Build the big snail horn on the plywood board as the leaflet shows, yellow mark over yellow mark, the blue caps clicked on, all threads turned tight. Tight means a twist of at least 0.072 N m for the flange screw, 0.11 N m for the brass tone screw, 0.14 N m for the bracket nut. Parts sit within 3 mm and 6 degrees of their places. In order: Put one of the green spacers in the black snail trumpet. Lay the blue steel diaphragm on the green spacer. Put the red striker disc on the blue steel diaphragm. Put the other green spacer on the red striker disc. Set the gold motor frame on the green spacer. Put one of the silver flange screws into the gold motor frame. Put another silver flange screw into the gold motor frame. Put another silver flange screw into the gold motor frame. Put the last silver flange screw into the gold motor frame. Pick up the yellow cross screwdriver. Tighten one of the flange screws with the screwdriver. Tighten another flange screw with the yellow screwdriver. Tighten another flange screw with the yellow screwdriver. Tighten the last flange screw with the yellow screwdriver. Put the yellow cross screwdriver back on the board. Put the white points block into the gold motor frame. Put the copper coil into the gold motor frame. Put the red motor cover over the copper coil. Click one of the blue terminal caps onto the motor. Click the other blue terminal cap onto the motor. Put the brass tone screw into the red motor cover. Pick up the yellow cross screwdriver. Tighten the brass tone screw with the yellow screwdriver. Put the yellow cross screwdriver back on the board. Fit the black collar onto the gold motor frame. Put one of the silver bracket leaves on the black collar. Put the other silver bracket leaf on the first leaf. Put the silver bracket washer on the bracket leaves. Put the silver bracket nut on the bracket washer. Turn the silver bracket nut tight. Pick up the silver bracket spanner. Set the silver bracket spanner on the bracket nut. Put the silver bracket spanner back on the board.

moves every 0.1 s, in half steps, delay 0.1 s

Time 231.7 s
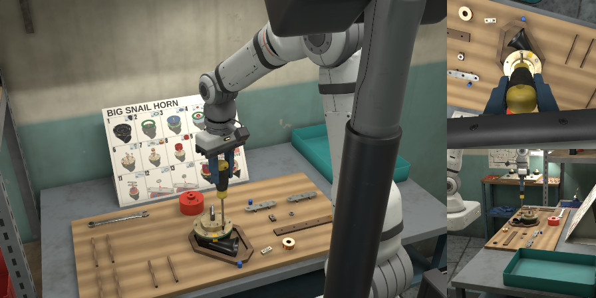C530 R501653483502600498428500431032e546547418

R502518497502470501500
R502514497
hold
hold
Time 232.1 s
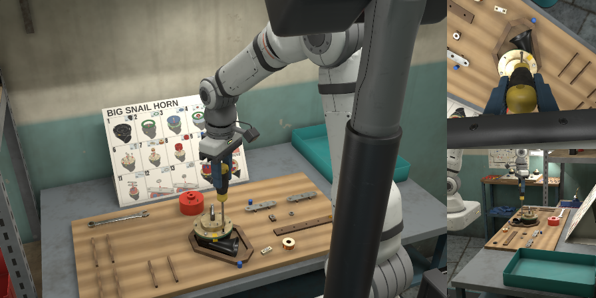C530 R502656482502600500445501417032e545547418

hold
R498502499498546499500
R498502499498590499500
R502502501497616501500
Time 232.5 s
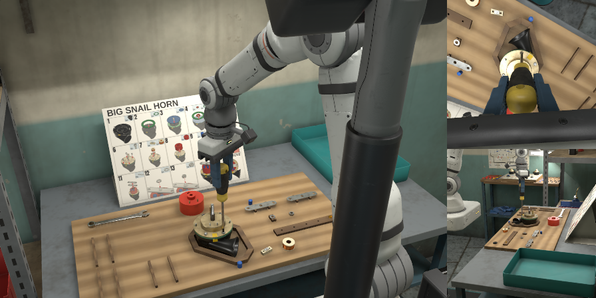C530 R501656482502600499423501436032e545547419

R501502503497618501500
R501502503497620501500
R498504499498618499500
R499504497500618500500
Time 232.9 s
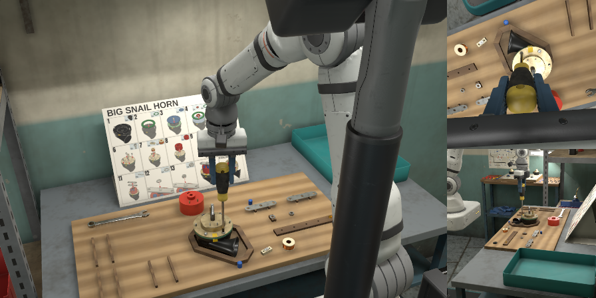C530 R501656483500600498400500502032e545547419

R499504497500618500500
R498504499500620500500
R499504502497620501500
R500504500499618502500
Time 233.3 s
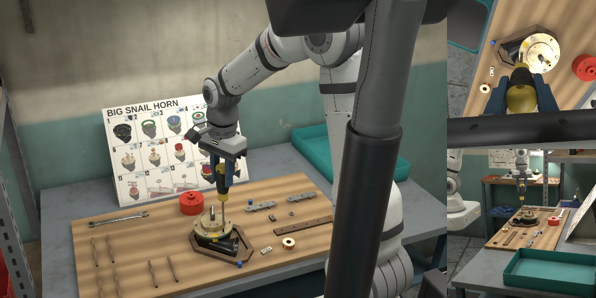C530 R501656483499600499433500574032e546547419

R497504501500616500500
R497504501500600500500
R497504501500582500500
R500504500501560503500
